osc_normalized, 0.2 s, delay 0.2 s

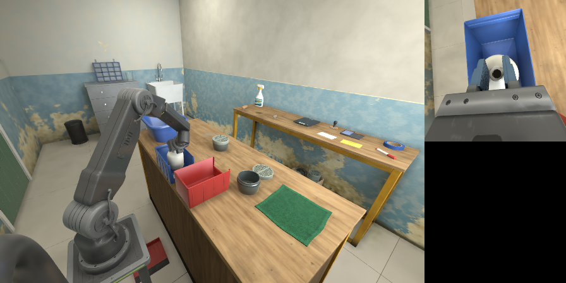R 381 387 169, 3 79 -61, 100 -4 0, 27. Camera 72 -425 636, 51 73 -46, 82 -57 0

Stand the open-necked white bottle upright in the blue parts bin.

[0.002, -0.002, -0.068, 0.000, 0.000, 0.000, 1.00]
